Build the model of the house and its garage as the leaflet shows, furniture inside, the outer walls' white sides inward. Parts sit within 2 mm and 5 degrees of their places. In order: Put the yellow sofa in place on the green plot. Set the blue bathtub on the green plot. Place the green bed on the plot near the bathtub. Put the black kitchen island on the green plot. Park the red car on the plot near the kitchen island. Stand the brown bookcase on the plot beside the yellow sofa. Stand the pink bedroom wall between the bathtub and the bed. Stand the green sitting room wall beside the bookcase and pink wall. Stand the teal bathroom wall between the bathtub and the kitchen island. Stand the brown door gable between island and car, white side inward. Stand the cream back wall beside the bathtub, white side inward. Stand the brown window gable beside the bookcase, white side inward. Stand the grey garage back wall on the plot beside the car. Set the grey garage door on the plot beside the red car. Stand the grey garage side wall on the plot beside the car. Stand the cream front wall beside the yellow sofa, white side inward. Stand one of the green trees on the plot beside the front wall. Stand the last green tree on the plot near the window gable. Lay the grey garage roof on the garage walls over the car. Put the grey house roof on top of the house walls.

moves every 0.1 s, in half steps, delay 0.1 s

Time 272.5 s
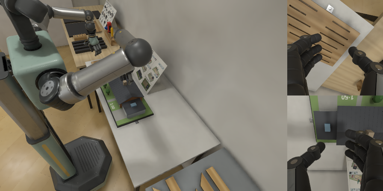C547 R483680448500600500449500586039t500471645i523528647m500528647r477527647e497583379 L403709570501600500420500560053t500536645i523466647m500466647r477466647e337620545

hold
hold
hold
hold
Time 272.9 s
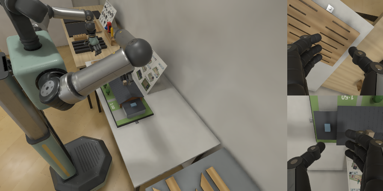C547 R483680448500600500449500586039t500471645i523528647m500528647r477527647e497583379 L403709570501600500420501560053t500536645i523466647m500466647r477466647e337620545

hold
hold
